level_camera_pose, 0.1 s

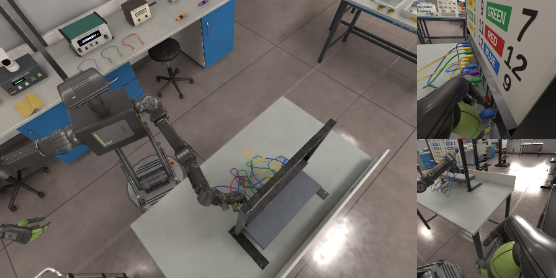R -785 1032 192, 33 77 54, 85 0 -52, 14, tips 15 26 124, 15 68 126, 7 43 74, -10 41 65, -22 39 60. L 104 1118 247, 44 76 -48, -74 0 -67, 8, tips 13 -32 124, 15 -65 126, 7 -45 63, -11 -43 56, -22 -42 51. Base. Camera 1322, -5 87 49, 100 6 0
R304758298533577554585500448014t500500500i500500500m500500500r500500500l500500500 L526780312544576452426500433008t500500500i500500500m500500500r500500500l500500500 B500500500

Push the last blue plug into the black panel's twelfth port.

R304758298533577555585500448014 L525778313544576452426500433011t502503500i500496500m500499502r500500501l500500502
